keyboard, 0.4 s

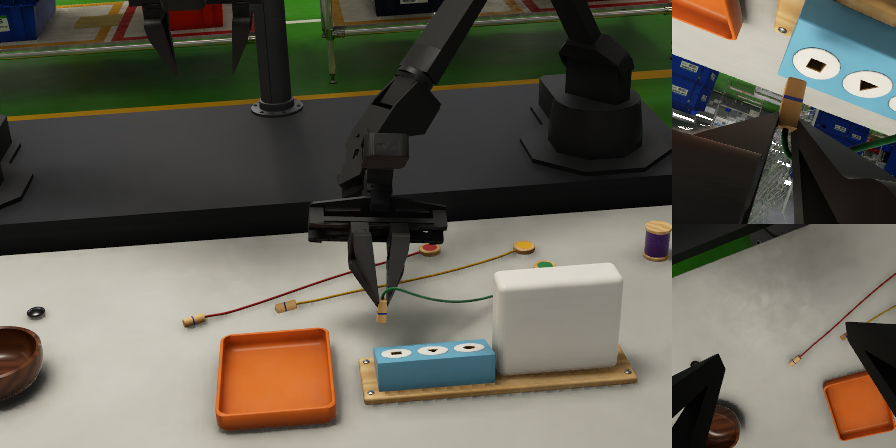R -175 359 1159, -3 100 6, 100 3 -1, 66. L 19 543 928, 2 43 -90, 99 11 7, 8. Camera 631, -2 44 90, 100 5 0

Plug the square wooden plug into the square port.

L> a3 f14 s6 k4 e4 l7 x4
